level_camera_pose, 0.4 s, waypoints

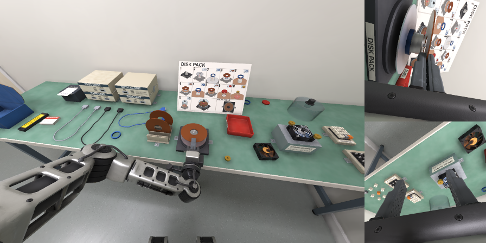R 513 230 114, 14 96 26, -88 0 48, 64. L 51 459 321, 14 9 99, 1 -100 9, 1. Base. Head 0 46. Camera 534, 0 72 70, 100 0 0
R628558278514596526412500548064 L513615330514509599501400509001 B500500500 E500500

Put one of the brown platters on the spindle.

R628558278514596526412499548064 L513617330514510599501400510000
